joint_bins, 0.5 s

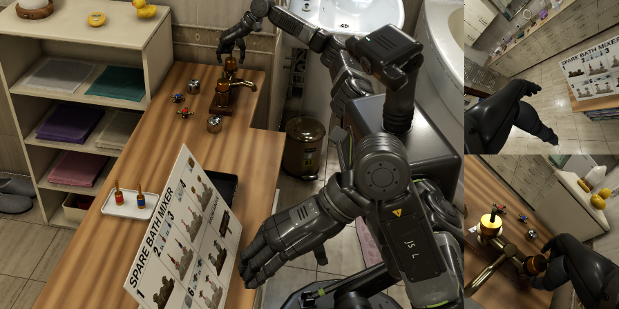R joints 123 107 -93 69 94 -74 -30, 295 -751 917, 0 0 -100, 98 -19 0, 38, tips 15 10 125, 15 83 126, 6 43 74, -10 41 66, -21 39 60. L joints 129 66 -60 93 89 -115 27, 406 392 1215, 0 0 -100, -100 0 0, 96, tips 15 12 123, 21 -106 124, 4 -106 125, -13 -107 122, -28 -104 102. Torso joints 195. Base. Camera 579 870 1838, -14 -76 -64, -99 16 2

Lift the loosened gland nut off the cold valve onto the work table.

128 128 128 128 128 128 128 75 128 131 128 128 122 128 128 128 128 128 128 128 128 128 128 128 128 128 128 128 128 128 255 128 128 128 128 128 128 128 128 128 128 128 128 128 128 128 128 128 128 128
